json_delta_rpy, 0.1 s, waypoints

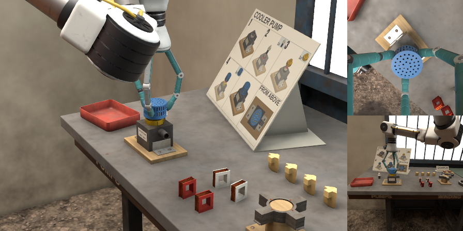R 446 -221 110, 0 0 -100, 19 -98 0, 48, tips 0 -28 197, 28 17 199, -27 16 199. Camera -300 -1288 609, 56 74 -37, 80 -60 0

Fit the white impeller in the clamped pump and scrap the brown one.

{"arm": {"position": {"x": 8.3, "y": -15.0, "z": 23.0}, "rotation": {"roll": 0.1, "pitch": 0.0, "yaw": 0.8}, "grip": 0.19, "thumb": {"thumb_x": 0.0, "thumb_y": 40.4, "thumb_z": -15.6}, "index": {"index_x": -55.3, "index_y": -32.5, "index_z": -29.5}, "middle": {"middle_x": 54.0, "middle_y": -31.5, "middle_z": -29.0}}}
